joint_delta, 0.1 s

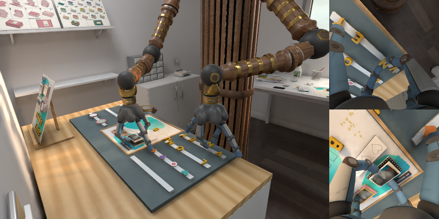R joints -4 32 -44 63 22 -86 42, 659 82 28, 0 2 -100, 100 0 0, 44, tips 0 -33 163, 137 0 165, 0 31 162, -138 0 164. L joints 93 49 -120 110 41 -83 32, 464 376 56, 0 0 -100, -100 0 0, 19, tips 0 20 179, 133 0 167, 0 -19 179, -135 0 167. Torso joints 615. Base. Camera 1047 874 505, -55 -75 -36, -79 61 -6

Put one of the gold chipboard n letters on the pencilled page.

R503497502500504506495501t500499500i500500501m500501500r502500501 L499500501500500499500485t500496499i501500500m500505499r500500500 B500500500
